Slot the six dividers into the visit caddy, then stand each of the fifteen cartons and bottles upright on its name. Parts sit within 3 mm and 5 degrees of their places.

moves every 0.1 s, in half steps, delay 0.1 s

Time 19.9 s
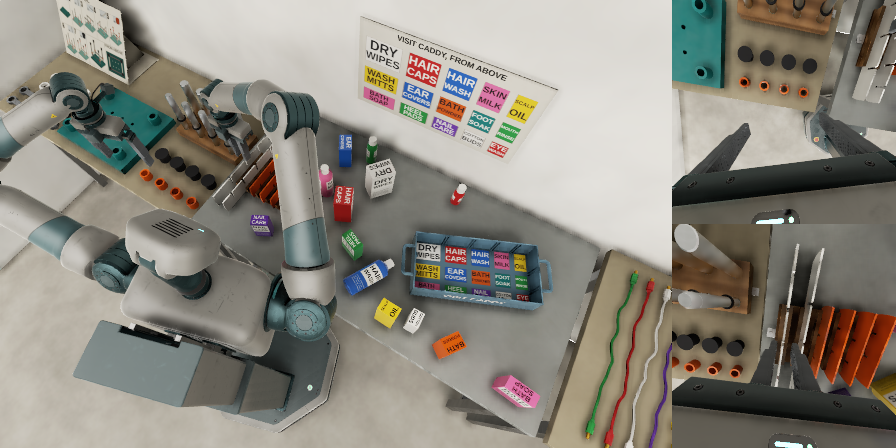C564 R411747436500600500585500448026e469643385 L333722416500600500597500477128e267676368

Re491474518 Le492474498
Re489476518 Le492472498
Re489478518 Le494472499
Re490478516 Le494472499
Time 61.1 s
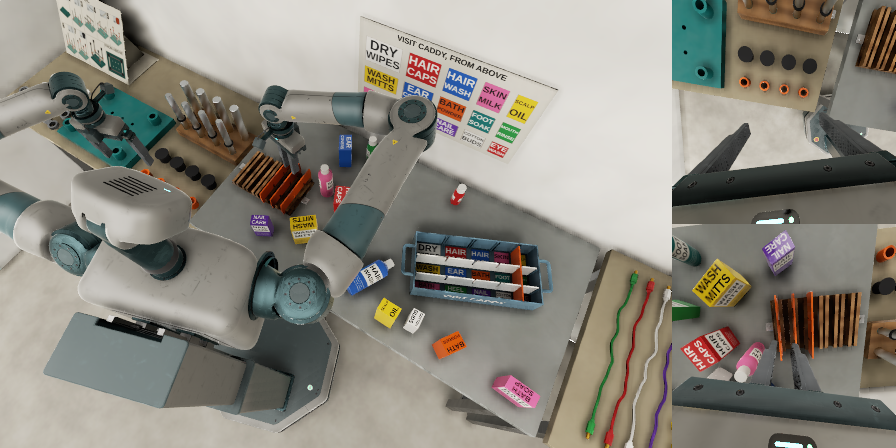C564 R451736417501600499424501565026e528657391 L333721416500600500597500477128e264657367

R439552528502474500500
R465544516501484502500
R485530509501492502500
R495520503
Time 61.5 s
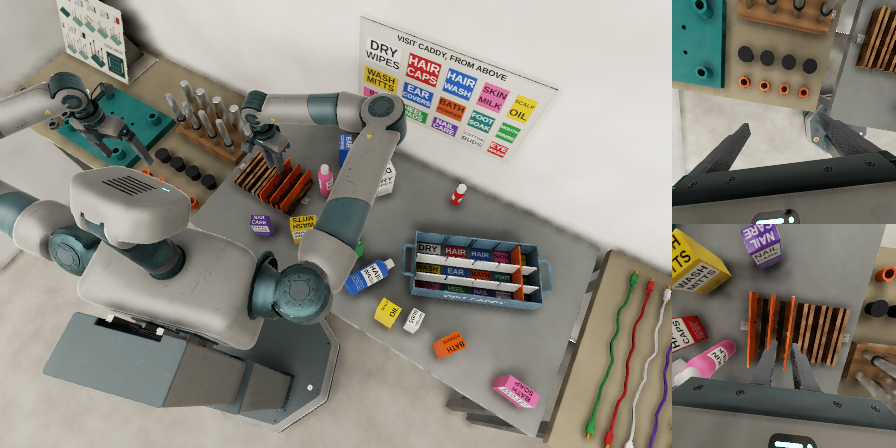C564 R440745422501600499415501553026e519662396 L333721416500600500597500477128e264657367

R498508500502498500500
hold
hold
R502498499
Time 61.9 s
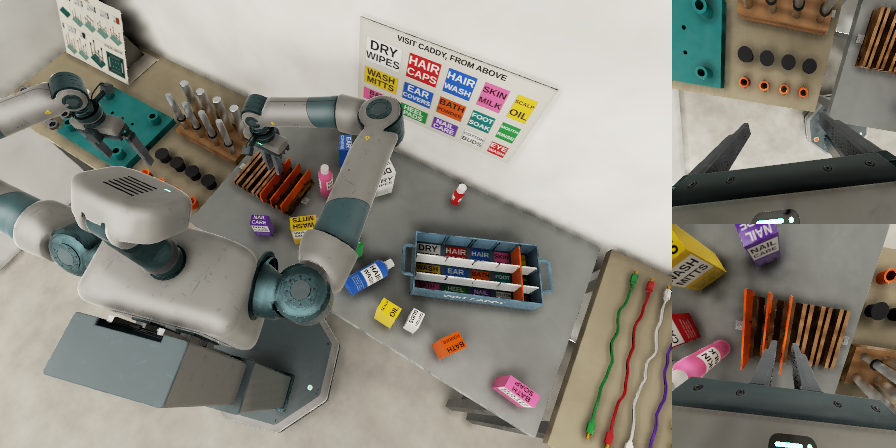C564 R439747422500600500414500552026e519663396 L333721416500600500597500477128e264657367

hold
hold
hold
R503498497
R505500495
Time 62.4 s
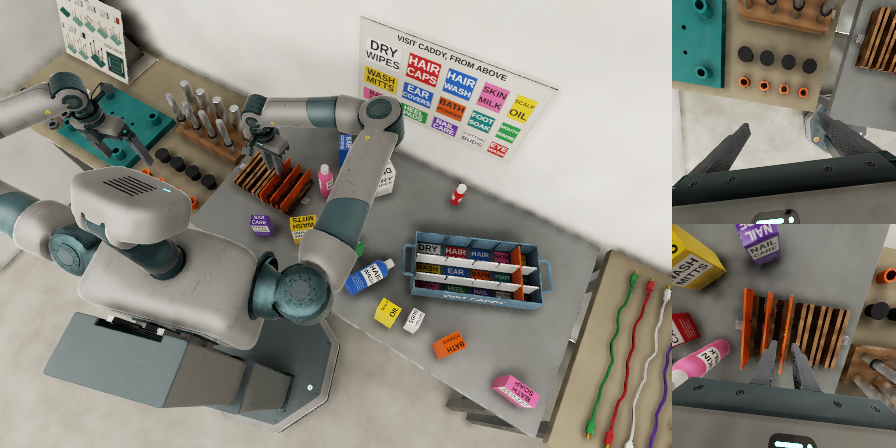C564 R440747422500600500414500552026e519663396 L333721416500600500597500477128e264657367

hold
hold
hold
hold
R500514498
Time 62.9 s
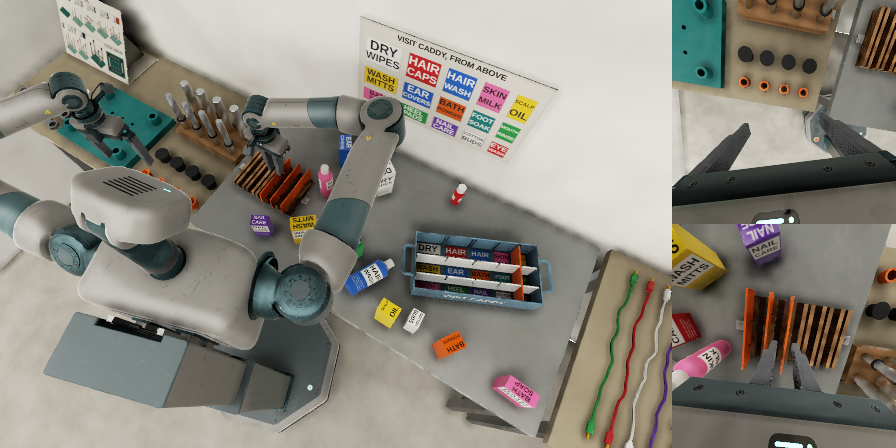C564 R440747422500600500414500552026e520663396 L333721416500600500597500477128e264657367

R500532500
R500552500
R500560500
R500550498
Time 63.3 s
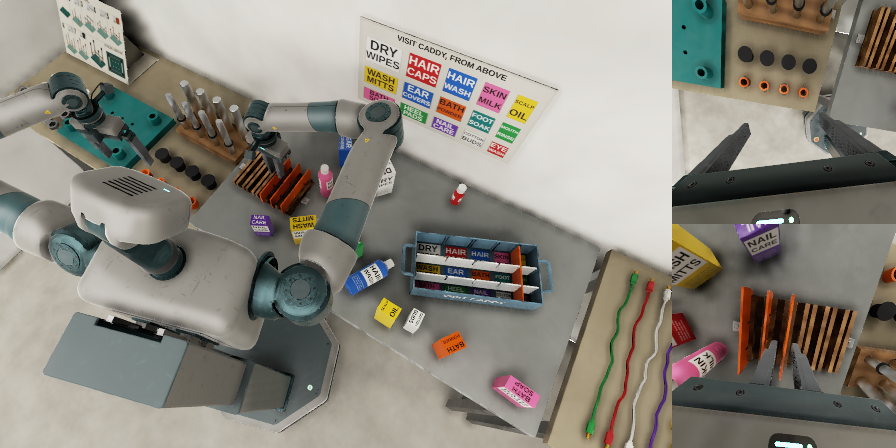C564 R440755423500600500414500552026e519668397 L333721416500600500597500477128e264657367

R503534497
R500516498
R500506498500500500474
R500500498
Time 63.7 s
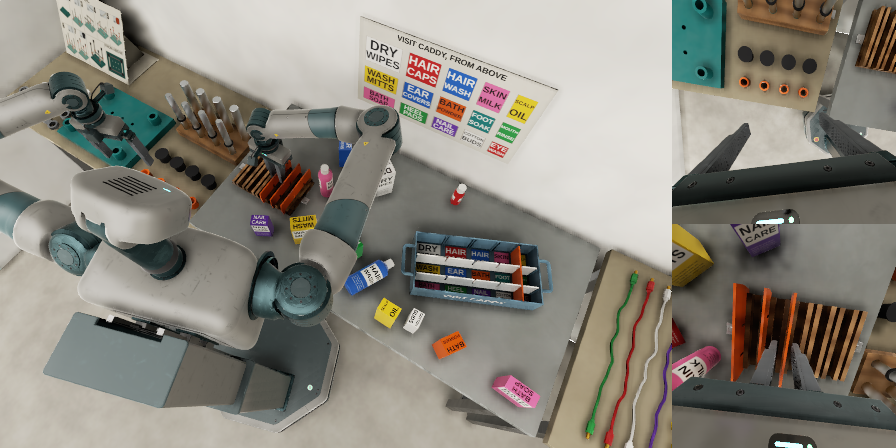C564 R440760422500600500414500552015e518671397 L333721416500600500597500477128e264657367

hold
hold
R503494497
R503476497
R503450497
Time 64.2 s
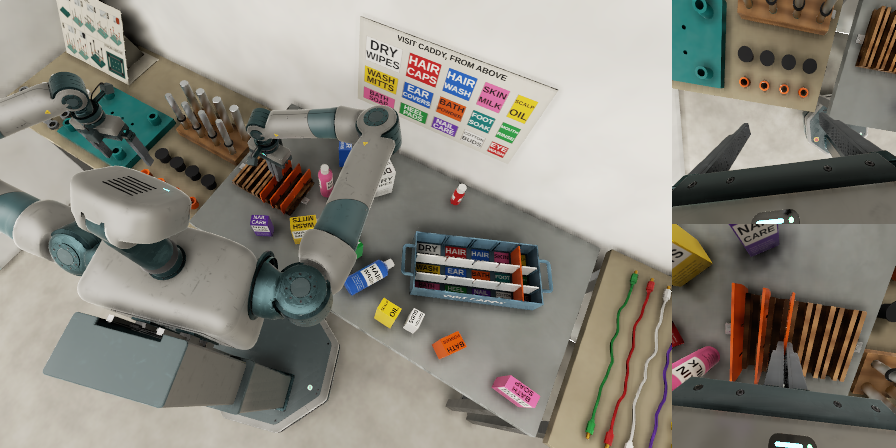C564 R440759423500600500414500552003e518671397 L333721416500600500597500477128e264657367

R503412497
R505382495500502500500e506422491
R522362487500510500500
R546360474500520500500
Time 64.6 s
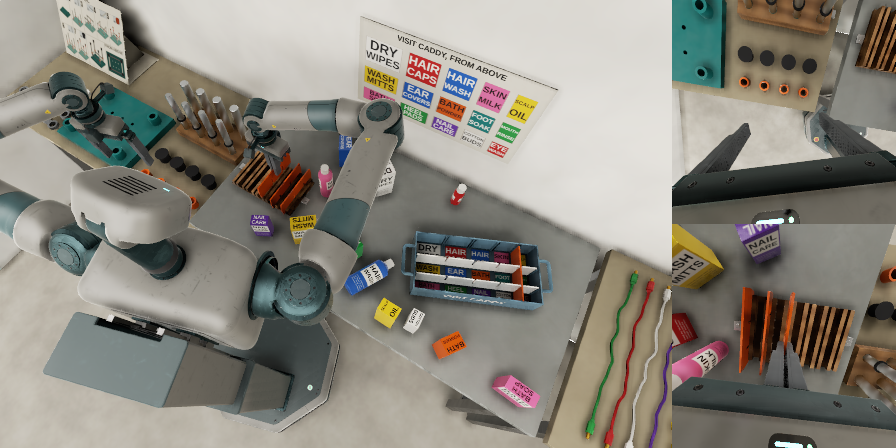C564 R440744422500600500415500552003e520659395 L333721416500600500597500477128e264657367

R574372459500534500500
R600386447498544500500
R614400440498552500500
R619410435498556500500e605444409
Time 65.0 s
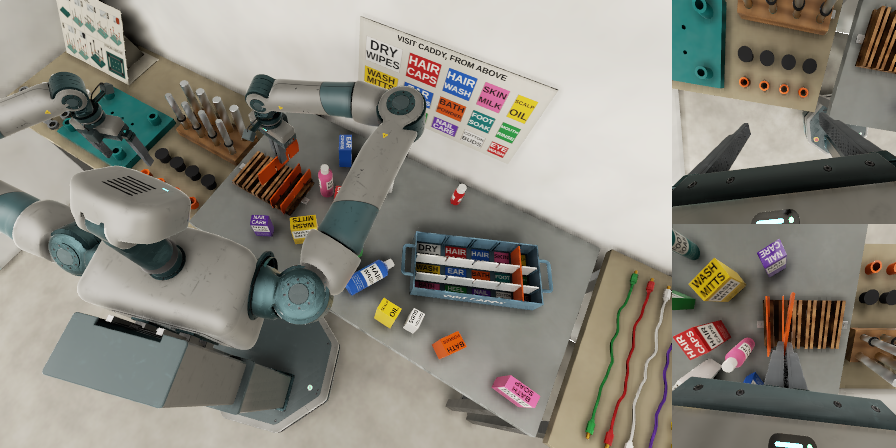C564 R453722416500600501427500569003e535646384 L333721416500600500597500477128e264657367

R629436431498560500500e608460399
R636464427498562500500e613480388
R643494424498566500500e615504380
R645510423498566500500e610518373
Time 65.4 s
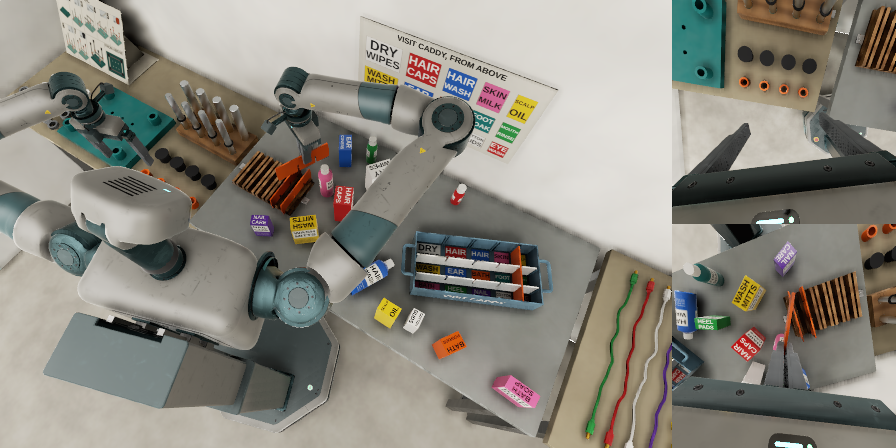C564 R475712404500600501456499590003e555641365 L333721416500600500597500477128e264657367

R645518423498566500500e604526365
R645520423498566500500
R643520422500568500500
R643520422500568498500
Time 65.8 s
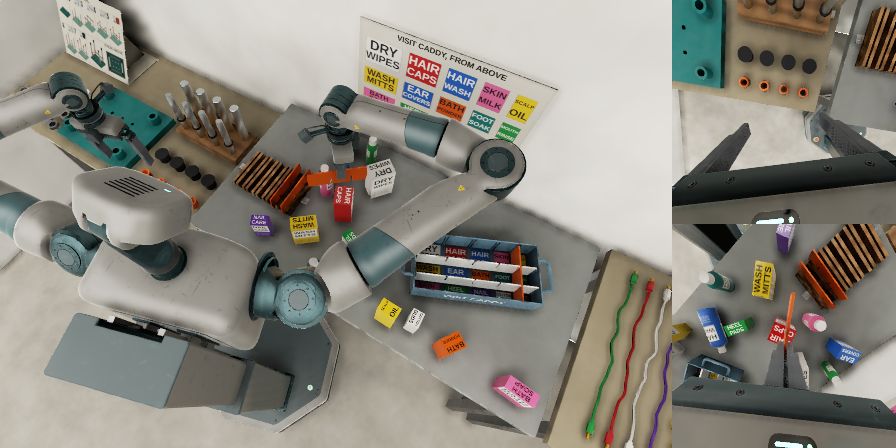C564 R501715391499600500495500600003e573647340 L333721416500600500597500477128e264657367

R643520422499566498500
R643520422499566498500e550556341
R643520424498566500500e535554344
R643520424500566498500
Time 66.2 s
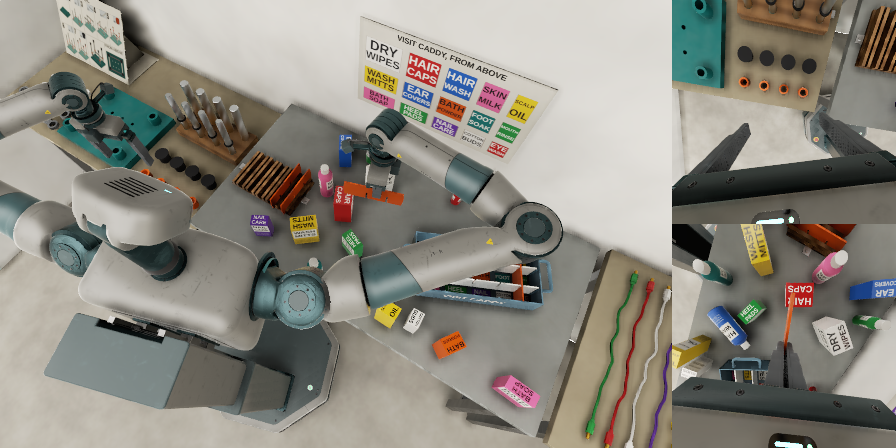C564 R526718378499600500535500594003e583657311 L333721416500600500597500477128e264657367

R643520424499566498500
R645520425499566498500
R645522425499566498500
R645522425500566498500
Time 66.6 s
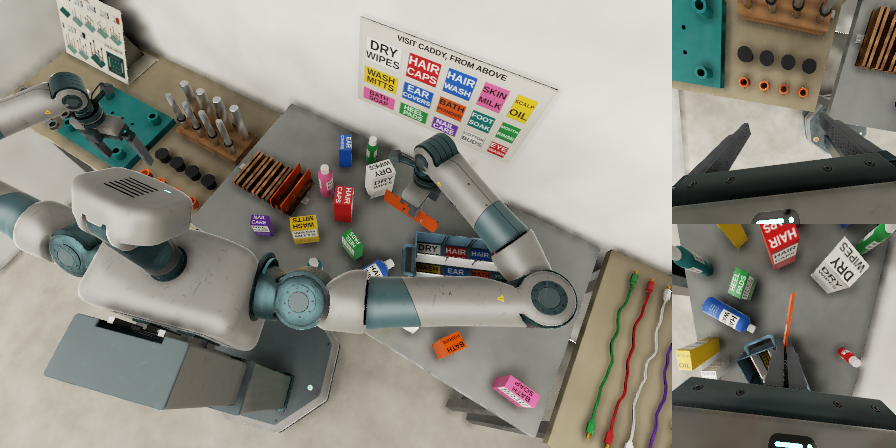C564 R550722366499600500569500573003e585668286 L333721416500600500597500477128e264657367

R643520424500566498500
R643520422499566498500e477546410
R645520425499566498500e478542422
R645520425499566498500e479534435
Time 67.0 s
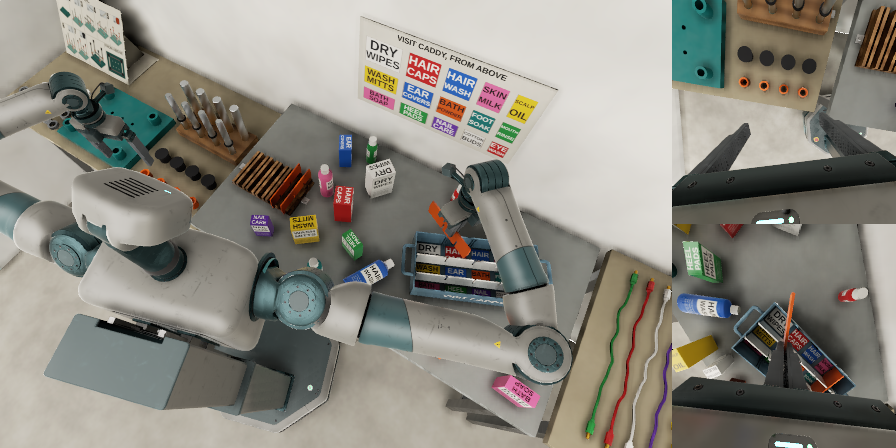C564 R575726352499600500592501540003e581677268 L334721416500600500597500477128e264657367

R644520427499566498500e482528450
R638522427499564498500
R616534438499554498500
R590548454499540496500
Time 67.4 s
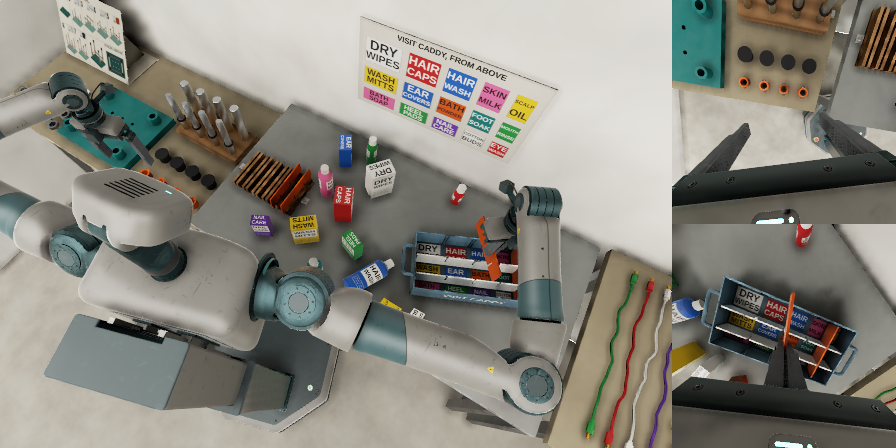C564 R599730340498600500600502501003e578681259 L334721416500600500597500477128e264657367

R554550472499524496500
R526544488
R507530498
R500520498
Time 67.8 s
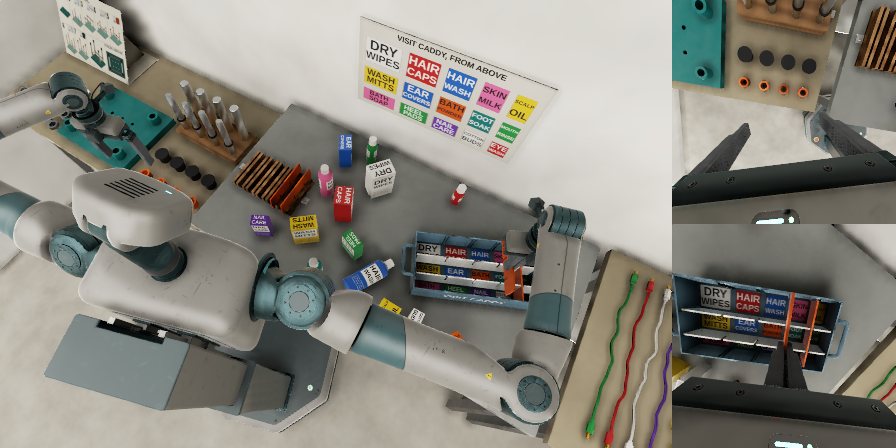C564 R609739335500600500599500487003e577682257 L334721416500600500597500477128e264657367

R500508500
hold
hold
hold
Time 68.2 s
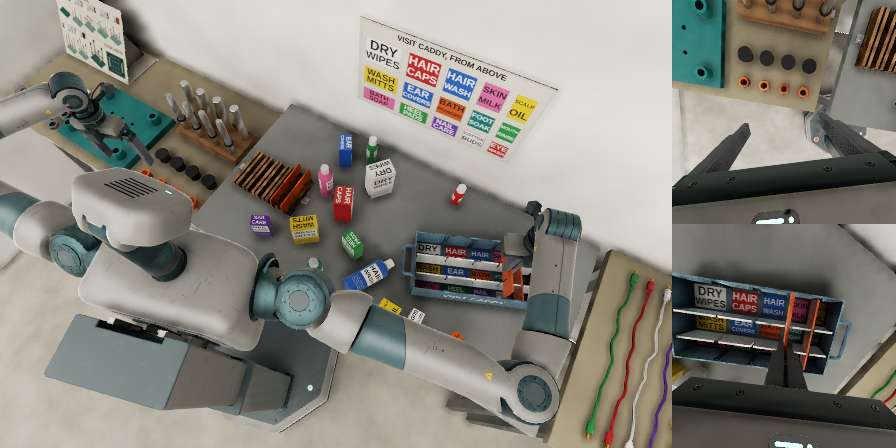C564 R609741335500600500599500487003e577682257 L334721416500600500597500477128e264657367

hold
hold
hold
R496498499
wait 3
R499514498e500510502
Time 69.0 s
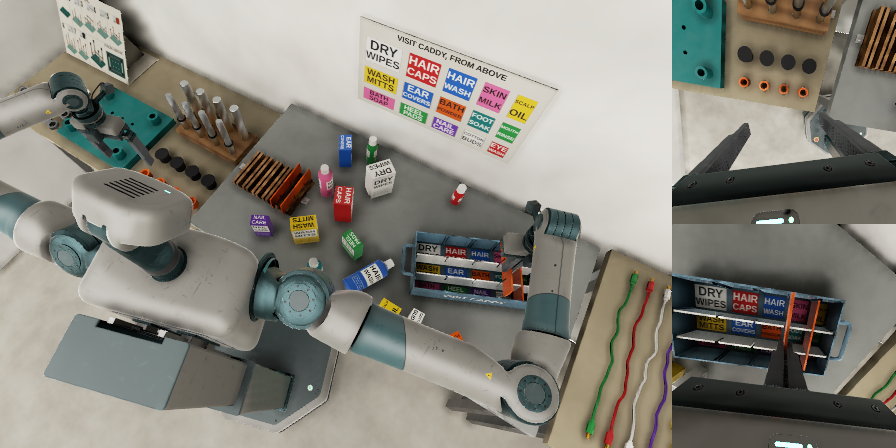C564 R609741336500600500599500487003e577682257 L334721416500600500597500477128e264657367

R499534498
R499554498
R499564498
R499568498502500500500
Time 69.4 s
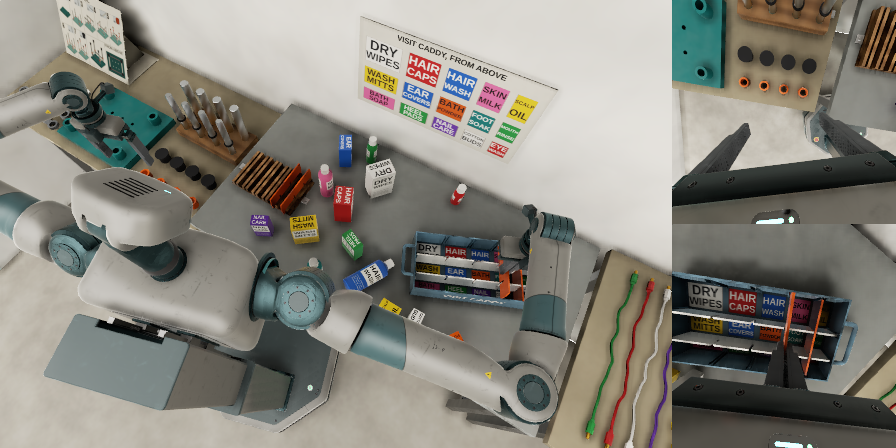C564 R609749336500600500599500487003e577683257 L334721416500600500597500477128e264657367

R499566498
R499552498
R499536498
R499518498
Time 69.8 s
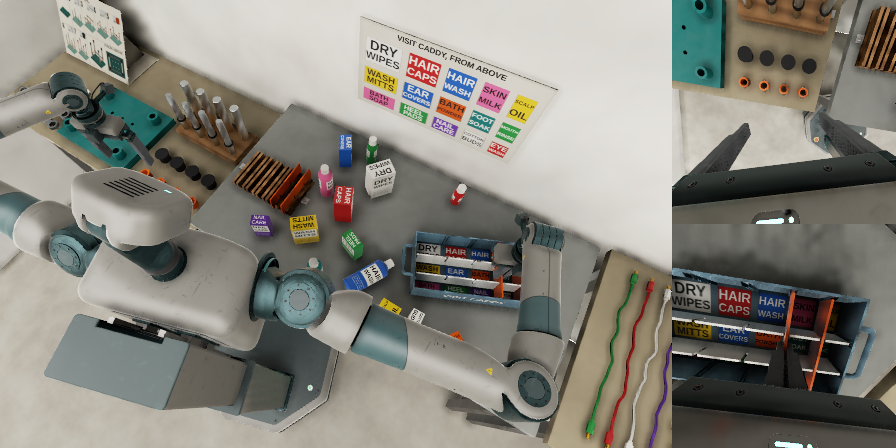C564 R609759336500600500599500487003e577682257 L334721416500600500597500477128e264657367

R499506498500500500513
hold
hold
hold
